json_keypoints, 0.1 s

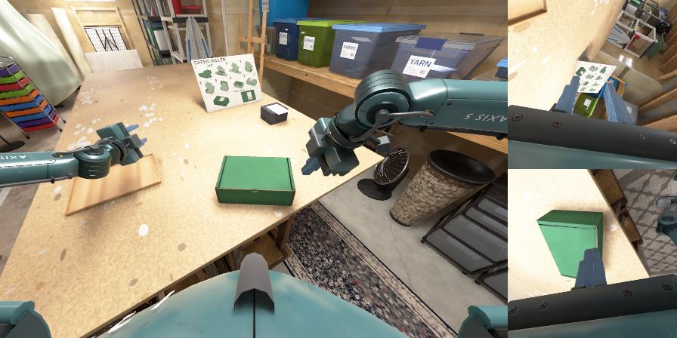R 418 -131 186, 28 23 -93, -94 -12 -32, 0. L 606 388 172, 97 9 -23, 20 24 95, 38. Base. Head 0 43. Camera 112 2 472, 73 0 -68, 0 -100 0
{"right": {"points": [383.4, -158.6, 297.5, 426.9, -129.5, 189.1, 408.1, -132.0, 182.7]}, "left": {"points": [489.6, 377.3, 199.5, 611.8, 395.1, 199.7, 600.0, 381.1, 144.3]}, "base": [0.0, 0.0, 0.000], "head": [0.002, 0.749]}

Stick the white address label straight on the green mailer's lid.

{"right": {"points": [384.0, -159.9, 297.1, 427.4, -130.6, 188.7, 408.6, -133.1, 182.3]}, "left": {"points": [490.1, 376.1, 199.6, 612.4, 393.8, 199.8, 600.5, 379.9, 144.4]}, "base": [7.2, -13.2, -0.026]}
